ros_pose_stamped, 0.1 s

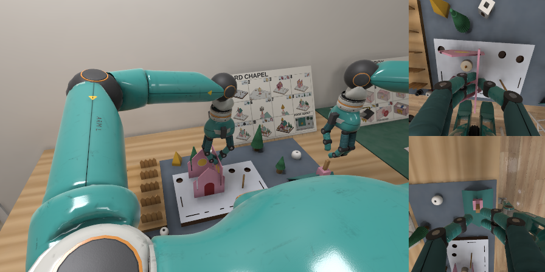R 365 -336 988, 1 0 -100, -100 0 -1, 13, tips 0 -16 146, 12 14 147, -12 15 147. L 449 2 962, 0 6 -100, 1 -100 -6, 0, tips 0 8 145, 12 -7 147, -12 -7 146. Base. Camera -69 156 1429, 80 -18 -58, -24 -97 -3
right_pose: {position: {x: 0.3652, y: -0.3362, z: 0.9876}, orientation: {x: -0.706, y: 0.708, z: -0.004, w: 0.003}}
right_gripper: {position: 0.0128}
right_thumb: {thumb_x: 0.0000, thumb_y: -0.0157, thumb_z: 0.1457}
right_index: {index_x: 0.0115, index_y: 0.0140, index_z: 0.1468}
right_middle: {middle_x: -0.0115, middle_y: 0.0145, middle_z: 0.1470}
left_pose: {position: {x: 0.4495, y: 0.0020, z: 0.9621}, orientation: {x: -1.000, y: -0.006, z: 0.000, w: 0.029}}
left_gripper: {position: 0.0000}
left_thumb: {thumb_x: 0.0000, thumb_y: 0.0079, thumb_z: 0.1448}
left_index: {index_x: 0.0115, index_y: -0.0068, index_z: 0.1466}
left_middle: {middle_x: -0.0115, middle_y: -0.0071, middle_z: 0.1463}
base: {forward: 0.0000, left: 0.0000, turn_left: 0.000}

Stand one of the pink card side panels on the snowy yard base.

right_pose: {position: {x: 0.3651, y: -0.3363, z: 0.9876}, orientation: {x: -0.706, y: 0.708, z: -0.004, w: 0.003}}
right_thumb: {thumb_x: 0.0000, thumb_y: -0.0149, thumb_z: 0.1457}
right_index: {index_x: 0.0115, index_y: 0.0139, index_z: 0.1469}
right_middle: {middle_x: -0.0115, middle_y: 0.0140, middle_z: 0.1466}
left_pose: {position: {x: 0.4495, y: 0.0020, z: 0.9531}, orientation: {x: -1.000, y: -0.006, z: -0.001, w: 0.029}}
left_thumb: {thumb_x: 0.0000, thumb_y: -0.0058, thumb_z: 0.1380}
left_index: {index_x: 0.0115, index_y: 0.0048, index_z: 0.1416}
left_middle: {middle_x: -0.0115, middle_y: 0.0038, middle_z: 0.1414}
